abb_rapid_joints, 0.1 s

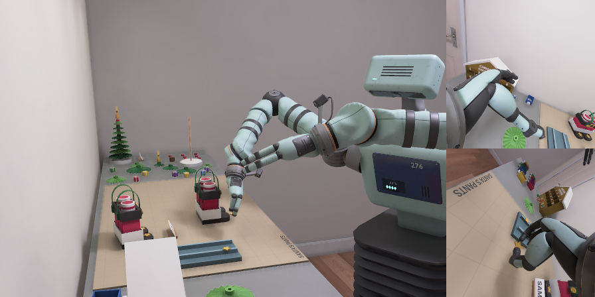R joints 71 124 -76 127 131 -25 -41, 442 -388 69, 19 -9 -98, 69 72 6, 9, tips 14 24 91, 15 53 92, 5 38 54. L joints 123 51 -82 84 90 -35 115, 670 -61 330, 8 -89 -46, -99 -10 2, 81, tips 13 20 98, 18 -99 98, 3 -99 100. Torso joints 124. Base. Camera 1331 543 539, -66 -72 -20, -73 68 -3
T_ROB_R: MoveAbsJ [71.4,123.9,-76.4,127.3,130.9,-24.9,-41.1], vmax, fine, tool0;
T_ROB_R: g_MoveTo 9.2;
T_ROB_R: Set_thumb [14.3,23.6,90.6];
T_ROB_R: Set_index [15.1,53.1,92.0];
T_ROB_R: Set_middle [5.5,37.6,54.5];
T_ROB_L: MoveAbsJ [122.9,50.7,-82.4,83.6,90.2,-34.6,114.8], vmax, fine, tool0;
T_ROB_L: g_MoveTo 80.6;
T_ROB_L: Set_thumb [12.7,19.8,97.9];
T_ROB_L: Set_index [18.2,-98.6,98.3];
T_ROB_L: Set_middle [3.2,-98.9,99.8];
Set_torso [123.5];
Set_base [0.0,0.0,0.0];

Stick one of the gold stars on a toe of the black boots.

T_ROB_R: MoveAbsJ [78.6,133.6,-90.0,132.3,137.8,-19.9,-57.6], vmax, fine, tool0;
T_ROB_R: g_MoveTo 5.5;
T_ROB_R: Set_thumb [14.0,24.6,89.4];
T_ROB_R: Set_index [15.2,49.7,90.4];
T_ROB_R: Set_middle [5.5,37.7,55.2];
T_ROB_L: MoveAbsJ [122.9,50.6,-82.5,83.6,90.2,-34.6,114.9], vmax, fine, tool0;
T_ROB_L: Set_thumb [12.6,20.7,98.4];
T_ROB_L: Set_middle [3.3,-98.8,99.2];
